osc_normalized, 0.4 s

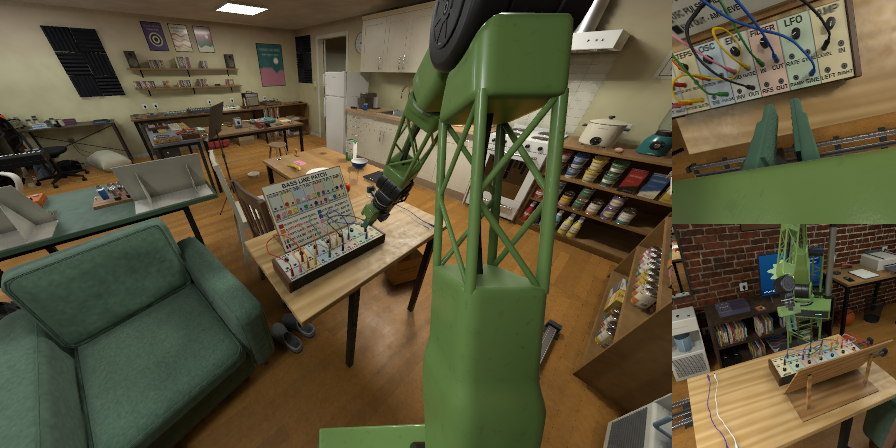R 753 47 978, 35 25 -90, 58 -81 0, 18. Base. Head -2 35. Camera 28 192 1493, 82 -3 -57, -3 -100 0

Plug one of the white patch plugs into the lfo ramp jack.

[0.005, -0.055, 0.129, -0.131, 0.168, 0.026, 0.65, 0.000, 0.000, 0.000, 0.000, 0.000]
